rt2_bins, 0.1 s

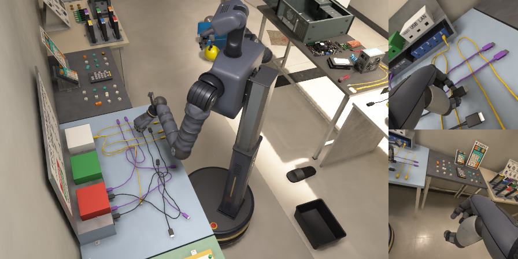R 367 -398 294, -9 18 -98, 90 43 0, 16, tips 15 25 125, 15 69 126, 7 43 74, -10 40 66, -22 39 60. L 452 170 42, 6 -4 -100, -58 -81 -1, 5, tips 15 -34 124, 16 -62 126, 6 -45 63, -10 -42 57, -22 -42 52. Base. Camera -358 1142 1423, 30 -60 -74, -87 -49 5

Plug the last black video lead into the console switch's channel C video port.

0 128 128 128 128 128 128 214 128 128 128 128 128 128 128 128 128 128 128 128 128 128 128 127 129 132 127 128 129 255 128 130 129 128 128 128 128 128 128 128 127 127 128 128 128 128 128 128
